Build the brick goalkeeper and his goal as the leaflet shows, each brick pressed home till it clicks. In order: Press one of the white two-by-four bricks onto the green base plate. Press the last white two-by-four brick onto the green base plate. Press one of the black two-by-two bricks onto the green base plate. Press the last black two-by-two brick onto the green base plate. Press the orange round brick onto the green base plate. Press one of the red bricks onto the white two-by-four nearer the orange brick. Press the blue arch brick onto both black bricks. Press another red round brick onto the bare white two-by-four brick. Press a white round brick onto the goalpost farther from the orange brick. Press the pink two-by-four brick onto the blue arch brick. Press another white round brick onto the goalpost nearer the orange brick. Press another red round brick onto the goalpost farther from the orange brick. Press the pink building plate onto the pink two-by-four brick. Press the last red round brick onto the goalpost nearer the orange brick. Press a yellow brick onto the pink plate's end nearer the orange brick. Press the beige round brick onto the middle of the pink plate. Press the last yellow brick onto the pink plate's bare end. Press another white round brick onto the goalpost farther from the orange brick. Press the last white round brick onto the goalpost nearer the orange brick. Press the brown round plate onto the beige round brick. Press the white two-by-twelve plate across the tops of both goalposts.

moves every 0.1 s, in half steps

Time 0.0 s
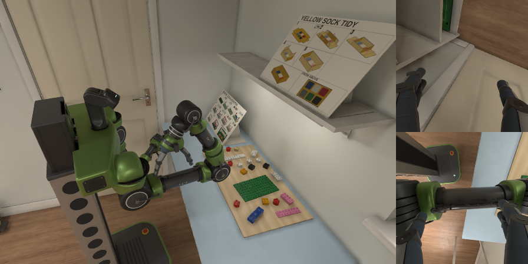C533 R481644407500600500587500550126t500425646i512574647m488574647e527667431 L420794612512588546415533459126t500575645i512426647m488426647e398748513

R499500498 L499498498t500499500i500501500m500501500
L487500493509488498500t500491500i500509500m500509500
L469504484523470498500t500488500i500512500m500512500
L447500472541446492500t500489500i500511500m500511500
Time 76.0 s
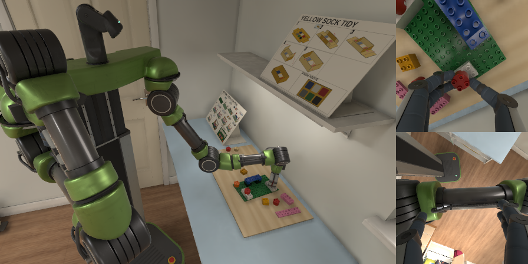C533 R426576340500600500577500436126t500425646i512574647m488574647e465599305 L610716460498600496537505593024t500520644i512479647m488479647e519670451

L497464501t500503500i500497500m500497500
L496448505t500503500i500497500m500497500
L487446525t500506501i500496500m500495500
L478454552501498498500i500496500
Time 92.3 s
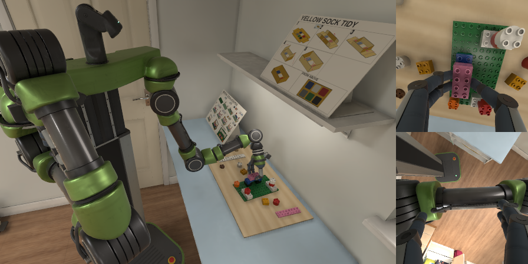C533 R426576340500600500577500436126t500425646i512574647m488574647e465599305 L585711466499600504537504407025t500521644i512478646m488478646e499679461

L496526499
L498530499
L498530499t500474488i500522492m500522492
L498522499
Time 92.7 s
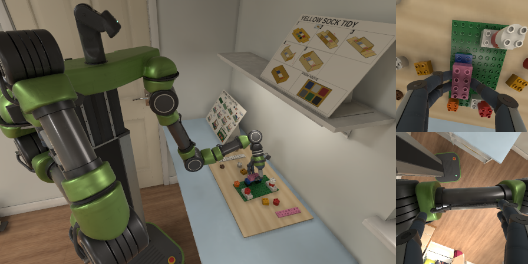C533 R425576340500600500577500436126t500425646i512574647m488574647e465599305 L586712466500600504537504407025t500520644i512478646m488478646e499679461

L497510501
L497498501
L497496501
hold
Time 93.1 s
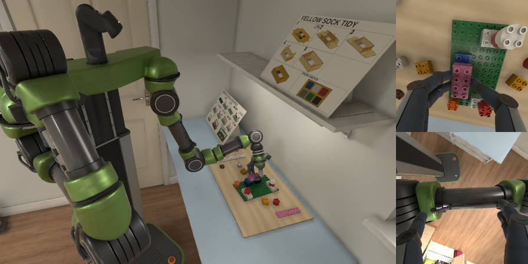C533 R427576340500600500577500436126t500425646i512574647m488574647e465599305 L586712466498600504537505407025t500520644i512478646m488477646e499679461

L496498501
hold
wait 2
Lt500480492i500518494m500518494
L498496499t500493498i500506499m500506499
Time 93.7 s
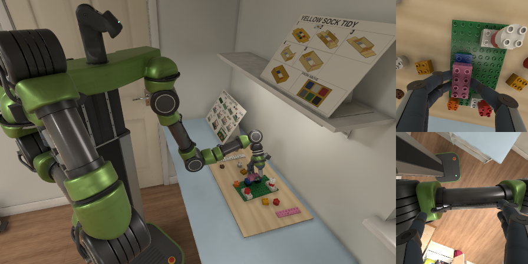C533 R426576340500600500577500436126t500425646i512574647m488574647e465599305 L585711466498600504537504407026t500520644i512477646m488477646e499679461

L498490499t500501500i500499500m500499500
L498482499t500502500i500498500m500498500
L497464501t500503500i500497500m500497500
L496448507500498500500t500503500i500496500m500496500
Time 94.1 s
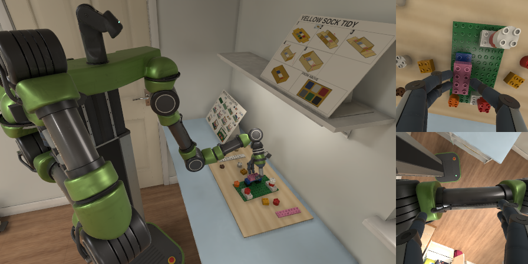C533 R426576340500600500577500436126t500425646i512574647m488574647e465599305 L585708466499600504537504407032t500523644i512474647m488474647e500679461

L489446526498486499500t500511501i500490500m500490500
L481456551498470499500t500511501
L469478585498450499500t500509501
L460502613497432497500
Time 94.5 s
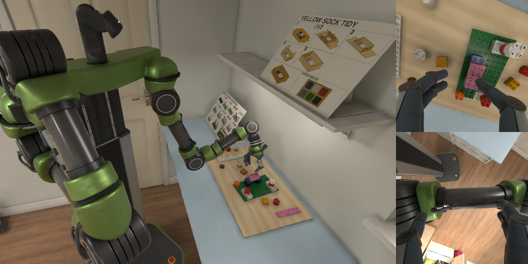C533 R426576340500600500577500436126t500425646i512574647m488574647e465599305 L582701476498600502555503417052t500534645i512466647m488466647e499679464

L454524630497424497500t500502500
L452540629497424497500
L458550612499432497500
L465554592501444498500
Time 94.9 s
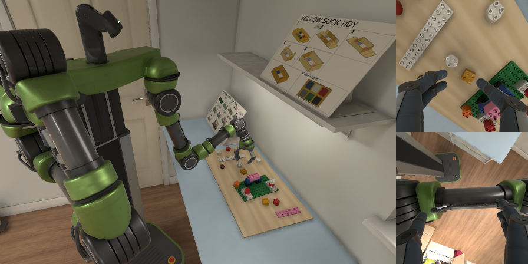C533 R426576340500600500577500436126t500425646i512574647m488574647e465599305 L575709498500600499586500448053t500536645i512465647m488465647e490681466

L477552562501462498500
L486544535503480499500
L493528515
hold
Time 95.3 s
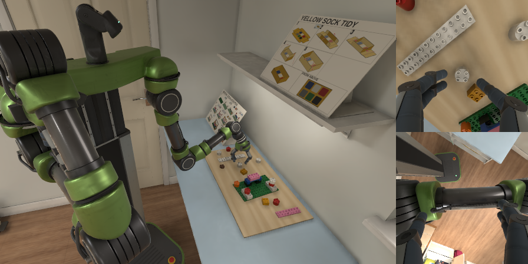C533 R426576340500600500577500436126t500425646i512574647m488574647e465599305 L573716504500600500592500460053t500536645i512465647m488465647e486682466

L497502501500500500500
hold
hold
L498514499t500496500i500504500m500504500
L498528499t500495500i500505500m500505500
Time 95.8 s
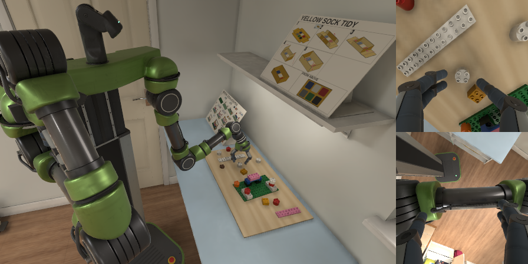C533 R426576340500600500577500436126t500425646i512574647m488574647e465599305 L573716504500600500592500460053t500536645i512465647m488465647e486682466

L498536499t500495500i500505500m500505500
L498532499t500495500i500505500m500505500
L498520499t500495500i500505500m500505500
Lt500495500i500505500m500505500
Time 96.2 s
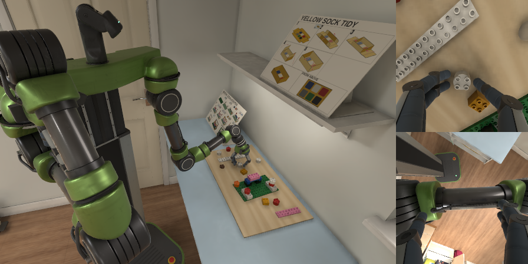C533 R426576340500600500577500436126t500425646i512574647m488574647e465599305 L573722504500600500592500460040t500529645i512472647m488472647e485682465

Lt500495500i500505500m500505500
Lt500495500i500505500m500505500
Lt500495500i500505500m500505500
L498494499t500495500i500505500m500505500
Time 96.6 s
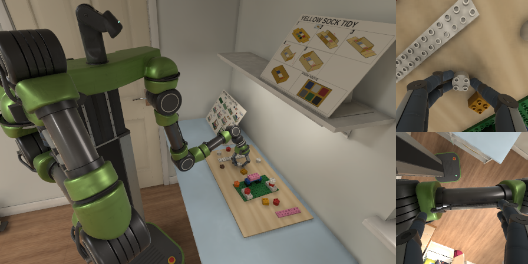C533 R426576340500600500577500436126t500425646i512574647m488574647e465599305 L573723504500600500592500460029t500523645i512477647m488477647e485682465

L499472497t500498500i500506500m500505500
L498446489500504500500t500495499i500504499m500504499
L498422461500516500500t500484494i500512496m500512496
L498412425502528501500t500474488i500519492m500519492
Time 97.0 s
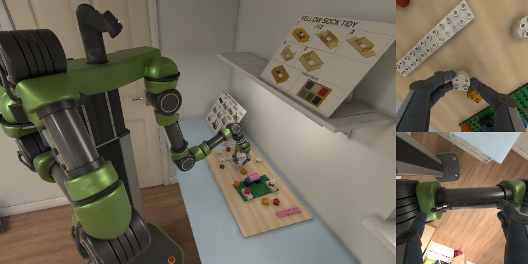C533 R426576340500600500577500436126t500425646i512574647m488574647e465599305 L573715502500600500590500457024t500521646i512480647m488480647e486682465

L500418388501542503500t500472486i500521491m500521491
L498432362501550503500i500523491m500523491
L497452345501558504500i500523490
L498468339501560503500
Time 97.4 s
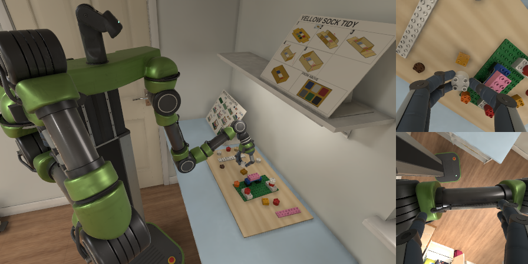C533 R426576340500600500577500436126t500425646i512574647m488574647e465599305 L573703480499600502575502434022t500519644i512480647m488480647e487682461

L498486339501560503500
L497498347501558503500
L497514366501550503500
L499524392499540502500
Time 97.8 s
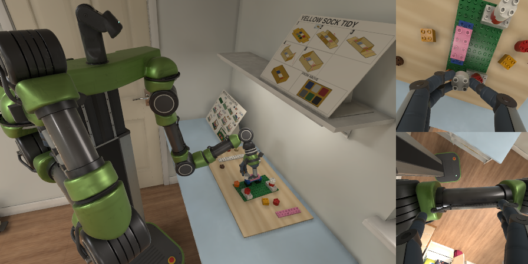C533 R426576340500600500577500436126t500425646i512574647m488574647e465599305 L573702453498600504548505412022t500519644i512480647m488480647e488682456

L498534430499526502500
L498536463
L498526487498506499500
hold
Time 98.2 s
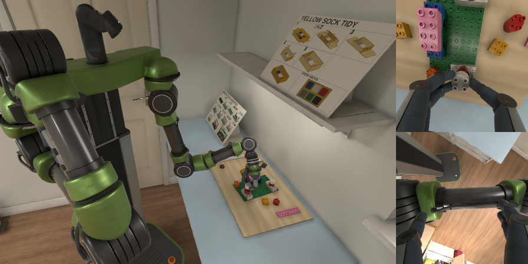C533 R426576340500600500577500436126t500425646i512574647m488574647e465599305 L573707444498600505537505407022t500519644i512480647m488480647e487683454

hold
L497500501
hold
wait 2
L498504499502502501500
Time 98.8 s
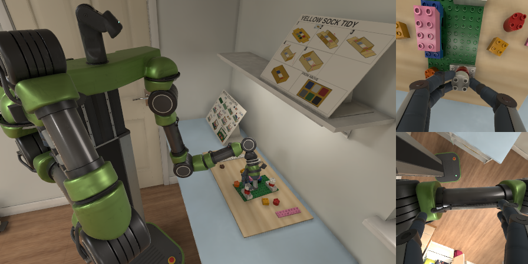C533 R426576340500600500577500436126t500425646i512574647m488574647e465599305 L573708444498600504537504407022t500519644i512480647m488480647e487683454

L499510497
L499512497
L498510499
L498508499
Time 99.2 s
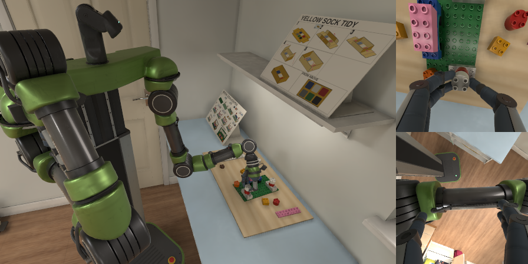C533 R426576340500600500577500436126t500425646i512574647m488574647e465599305 L573710444498600505536505407022t500519644i512480647m488480647e486683454

L498508499
L497512501
L497518501
L497522501t500475489i500524490m500523490
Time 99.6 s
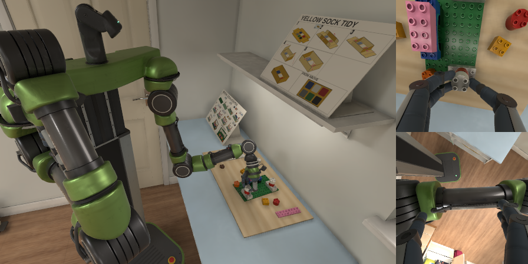C533 R426576340500600500577500436126t500425646i512574647m488574647e465599305 L573711444498600505536505407022t500519644i512480647m488480647e486683454

L497524501
L497520501500500500500
L497518501t500474487i500523491m500523491
L497510501
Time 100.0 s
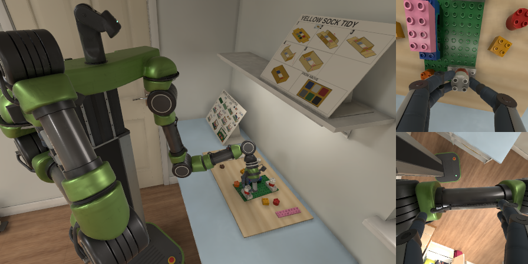C533 R426576340500600500577500436126t500425646i512574647m488574647e465599305 L573712444499600505536505407021t500518644i512480646m488480646e486683454

L497500501
L497498501
hold
hold
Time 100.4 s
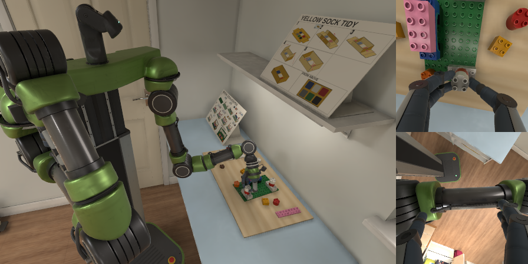C533 R426576340500600500577500436126t500425646i512574647m488574647e465599305 L573712444498600505536505407022t500518644i512480646m488480646e486683454

hold
hold
L497498501t500480492i500518494m500517494
L497496501t500493498i500506499m500506499
L497490501t500501500i500499500m500499500
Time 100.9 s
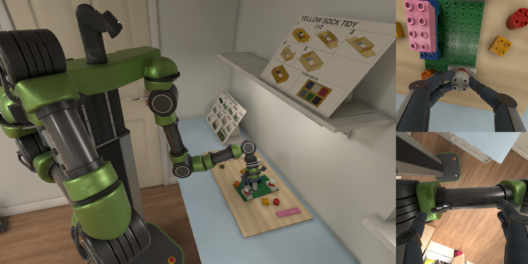C533 R426576340500600500577500436126t500425646i512574647m488574647e465599305 L573712444498600505536505407023t500519644i512479647m488479647e486683454

L497484501t500502500i500498500m500498500
L498470499t500503499i500497499m500497499
L501458498t500503499i500497499m500496499
L517460493500502500500t500513501i500489500m500488500
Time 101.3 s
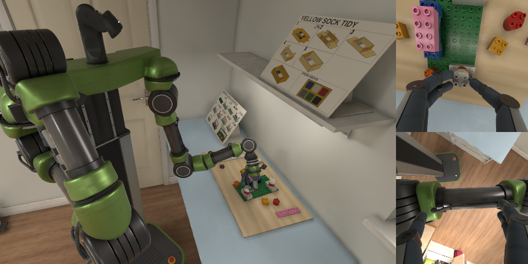C533 R426576340500600500577500436126t500425646i512574647m488574647e465599305 L573709444498600505536505407028t500522644i512477647m488477646e487683454

L540470488498502499500i500489500
L577488478496504499500t500510501
L608504467494506498500
L625518460494508498500
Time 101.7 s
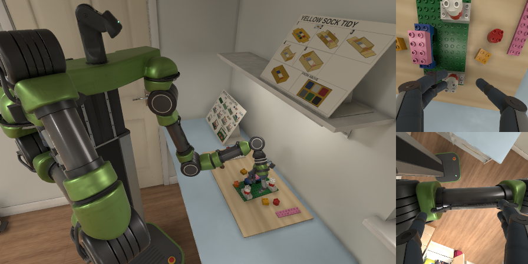C533 R426576340500600500577500436126t500425646i512574647m488574647e465599305 L584705440499600503534504406052t500535645i512466647m488466647e499679454

L627528461494508498500
L611536466
L590542471497504497500
L557542481
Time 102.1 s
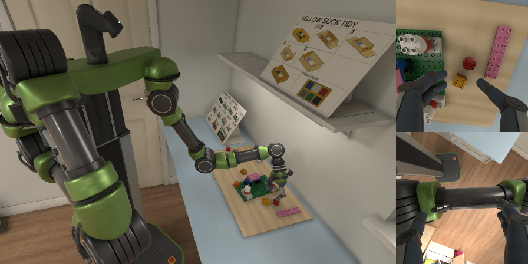C533 R427576340500600500577500436126t500425646i512574647m488574647e465599305 L605711434499600501530501405053t500535645i512465646m488465647e515672452

L530538491497502497500
L510524497499502497500
hold
hold
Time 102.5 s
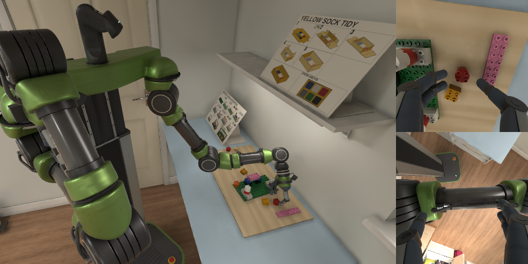C533 R426576340500600500577500436126t500425646i512574647m488574647e465599305 L609716432500600500529500404053t500535645i512465646m488465647e518670452

hold
hold
L498514499t500495500i500505500m500505500
L498528499
L498536499i500505500m500505500
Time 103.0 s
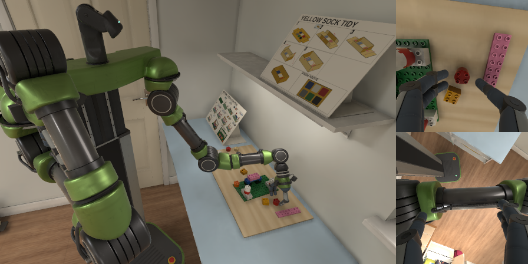C533 R426576340500600500577500436126t500425646i512574647m488574647e465599305 L609718432500600500529500404047t500532645i512468647m488468647e518670452

L497532501t500496500i500505500m500505500
L497520501t500496500i500505500m500505500
Lt500496500i500505500m500505500
Lt500496500i500505500m500505500
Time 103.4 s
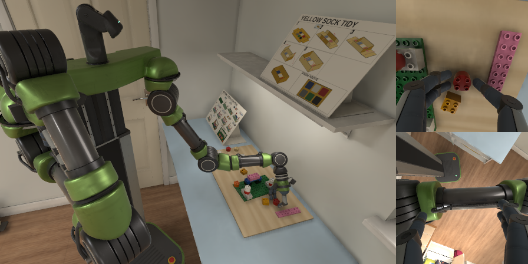C533 R426576340500600500577500436126t500425646i512574647m488574647e465599305 L609723432500600500529500404037t500528645i512474647m488474647e517670452

Lt500496500i500505500m500505500
Lt500496500i500505500m500505500
L498492499t500496500i500505500m500505500
L497472501t500496500i500505500m500505500
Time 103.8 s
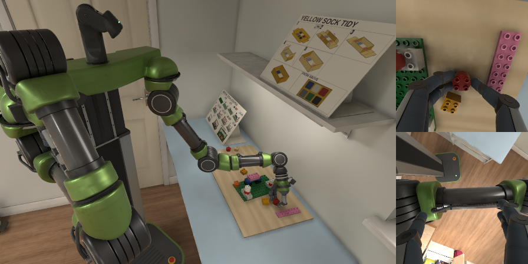C533 R426576340500600500577500436126t500425646i512574647m488574647e465599305 L609723432500600500529500404027t500523645i512479647m488479647e517670452

L497446508t500501500i500501500m500505500
L499416529502498501500t500491497i500507497m500507497
L500400555502494501500t500480492i500515494m500515494
L502406587504492501500t500475489i500518493m500517493
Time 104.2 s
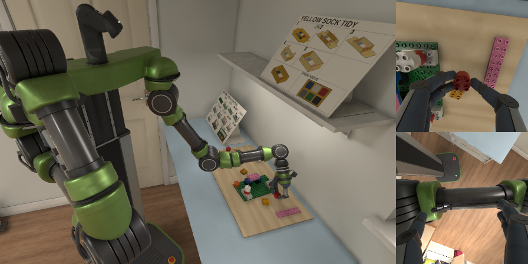C533 R426576340500600500577500436126t500425646i512574647m488574647e465599305 L609713435500600501530501405024t500523645i512481646m488482646e519670453

L502428606506490502500t500474488i500519492m500519492
L502456606506490502500i500520492m500520491
L501478591506492502500i500521492
L498502561
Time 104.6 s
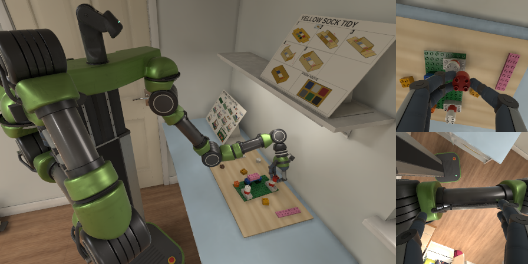C533 R426576340500600500577500436126t500425646i512574647m488574647e465599305 L610701452499600503535503406022t500521644i512481646m488482646e521668460

L497516535
L497516514502498501500
hold
hold
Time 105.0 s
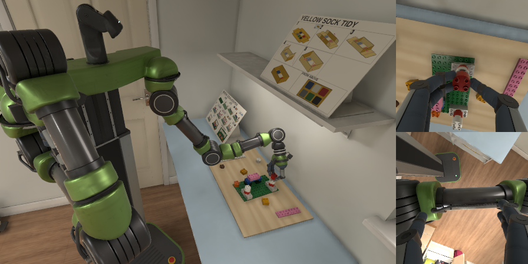C533 R426576340500600500577500436126t500425646i512574647m488574647e465599305 L610704459498600505537505407022t500521644i512481646m488482646e521668461

hold
L496504499498502499500
L494508498498504499500
L494510500
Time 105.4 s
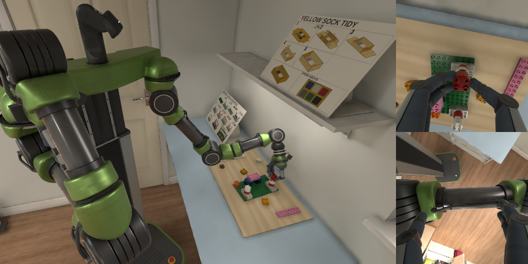C533 R426576340500600500577500436126t500425646i512574647m488574647e465599305 L610705459498600504536504407022t500521644i512481646m488482646e521668461

L496508501
L496508499
L498508499
L498512499
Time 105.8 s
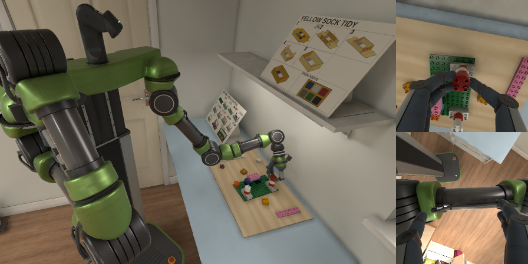C533 R426576340500600500577500436126t500425646i512574647m488574647e465599305 L610706459498600504535504407022t500520644i512481646m488482646e520668461

L498516499
L498520499
L498524499
hold
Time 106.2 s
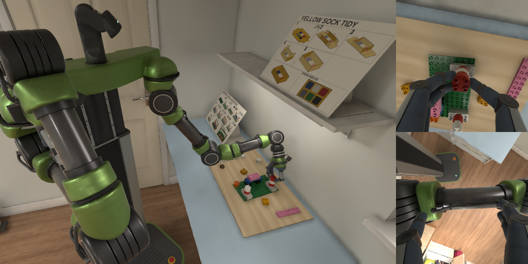C533 R426576340500600500577500436126t500425646i512574647m488574647e465599305 L610707459499600504536504407022t500520643i512481646m488482646e520668461

hold
L497508501
L497500501
L497498501
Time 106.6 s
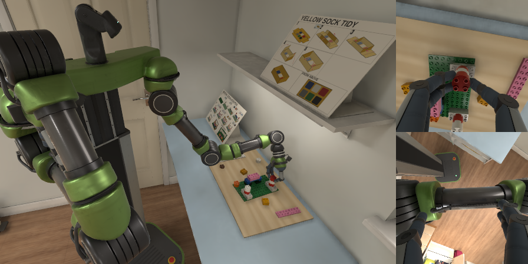C533 R426576340500600500577500436126t500425646i512574647m488574647e465599305 L610707459499600504535504407022t500520643i512481646m488482646e520668461

hold
hold
hold
hold
Lt500479491i500516494m500516494
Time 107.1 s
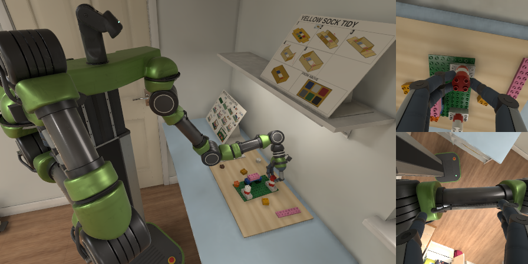C533 R426576340500600500577500436126t500425646i512574647m488574647e465599305 L610707459499600504535504407022t500520643i512481646m488482646e520668461

Lt500489498i500511498m500510498
Lt500509506i500487505m500487505
Lt500535507i500461505m500460505
Lt500546502i500456502m500455502
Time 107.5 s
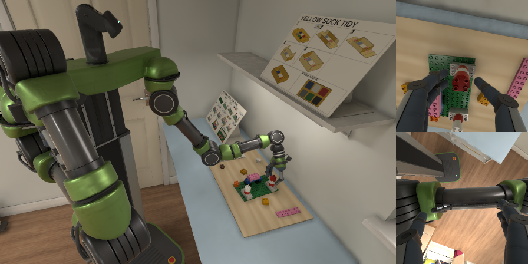C533 R426576340500600500577500436126t500425646i512574647m488574647e465599305 L610708459498600504535504407067t500541651i512457653m488457652e520668461

Lt500543496i500467497m500466497
Li500477494m500477494
Lm500487496
hold
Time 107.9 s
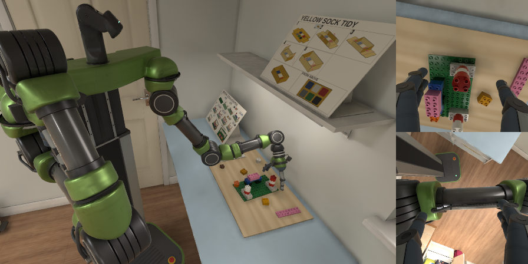C533 R426576340500600500577500436126t500425646i512574647m488574647e465599305 L610707459498600504535504407126t500574646i512428647m488428647e520668461

L496494499t500497499i500502499m500503499
L496484499t500489500i500511500m500512500
L499474497t500489500i500512500
L499464496t500489500i500511500m500511500
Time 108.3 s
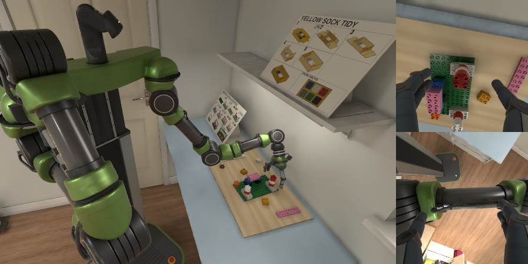C533 R426576340500600500577500436126t500425646i512574647m488574647e465599305 L610705459499600504536504407108t500564646i512439647m488439647e520668461

L500462494t500489500i500511500m500511500
L501464484500502500500t500489500i500511500m500511500
L505468474t500489500i500511500m500511500
L506472464498502499500t500490499i500511498m500511497
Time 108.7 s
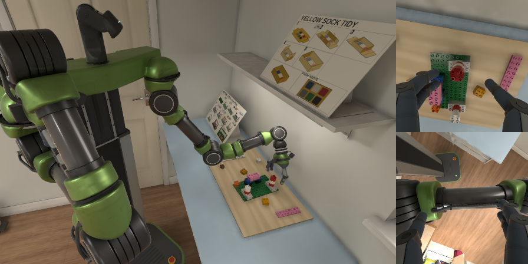C533 R426576340500600500577500436126t500425646i512574647m488574647e465599305 L610699455499600504535504406081t500550646i512452647m488452647e522667460

L507474460498504499500t500490494i500511492m500511492
L509486448498504499500t500489489i500512487m500512486
L513498437498504499500t500487485i500512486m500511487
L516508427498506499500t500493495i500501500m500501500
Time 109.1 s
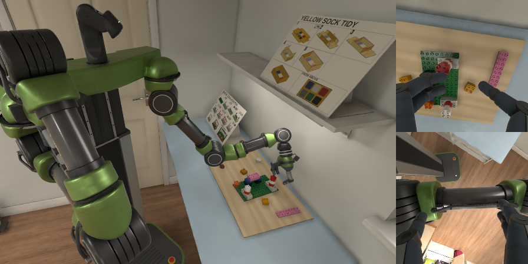C533 R426576340500600500577500436126t500425646i512574647m488574647e465599305 L613698446499600503533503405050t500535633i512468633m488468633e524666457

L517512424t500491497i500505499m500505499
L517520425498506499500t500498498i500500499m500500499
L516528427496504499500t500493496i500506496m500506496
L515532431496506499500t500488494i500510496m500509496
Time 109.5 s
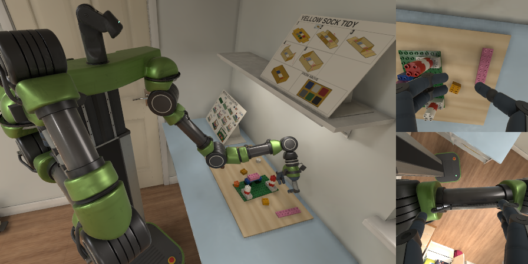C533 R426576340500600500577500436126t500425646i512574647m488574647e465599305 L616701435499600502530502405043t500530631i512469633m488470633e527664452

L514534433t500502498i500500497m500500497
L511534442499504497500t500505500i500498498m500498499
L508534452499504497500t500507501m500496500
L507534460i500498500
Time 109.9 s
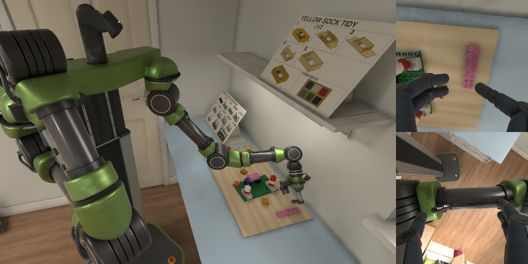C533 R426576340500600500577500436126t500425646i512574647m488574647e465599305 L618707424499600501527501404042t500530629i512471630m488471631e528662448

L506534464
L505530474498502499500
L501524484
L501520492
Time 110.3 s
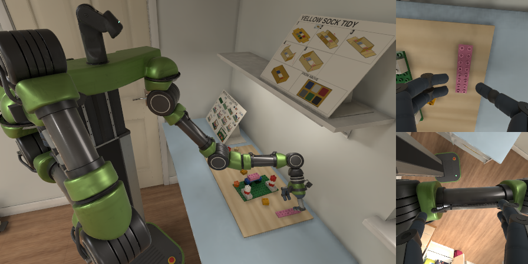C533 R426576340500600500577500436126t500425646i512574647m488574647e465599305 L620714419499600500526500403043t500531629i512470630m488471631e529661446

L497520495
L499526497
L498532499
L498534499
